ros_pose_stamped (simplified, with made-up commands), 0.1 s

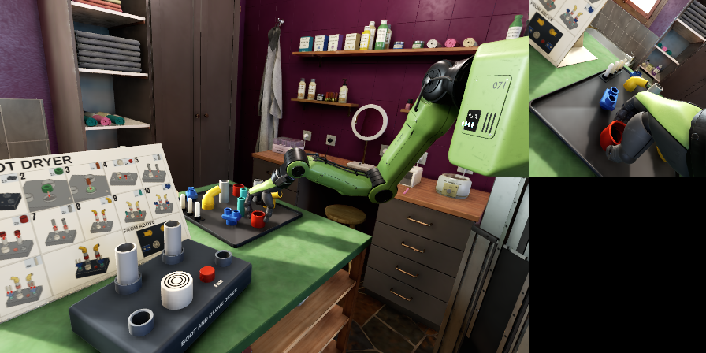R 489 -341 36, 0 0 -100, 78 -63 0, 38, tips 15 20 124, 24 74 125, 6 74 125, -10 40 65. Base. Camera 594 493 431, -13 -95 -30, -99 11 7
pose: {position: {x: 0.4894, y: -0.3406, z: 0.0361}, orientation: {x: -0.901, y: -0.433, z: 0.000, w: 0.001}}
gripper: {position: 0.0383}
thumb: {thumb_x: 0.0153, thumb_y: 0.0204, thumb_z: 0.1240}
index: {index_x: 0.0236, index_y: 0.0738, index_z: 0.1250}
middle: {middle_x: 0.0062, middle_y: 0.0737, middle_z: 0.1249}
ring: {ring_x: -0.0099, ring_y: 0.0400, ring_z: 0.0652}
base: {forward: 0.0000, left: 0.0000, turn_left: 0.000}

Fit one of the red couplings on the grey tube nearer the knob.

pose: {position: {x: 0.4894, y: -0.3408, z: 0.0370}, orientation: {x: -0.902, y: -0.433, z: 0.000, w: 0.001}}
gripper: {position: 0.0213}
thumb: {thumb_x: 0.0185, thumb_y: 0.0516, thumb_z: 0.1141}
index: {index_x: 0.0225, index_y: 0.0580, index_z: 0.1221}
middle: {middle_x: 0.0053, middle_y: 0.0579, middle_z: 0.1201}
ring: {ring_x: -0.0099, ring_y: 0.0400, ring_z: 0.0627}
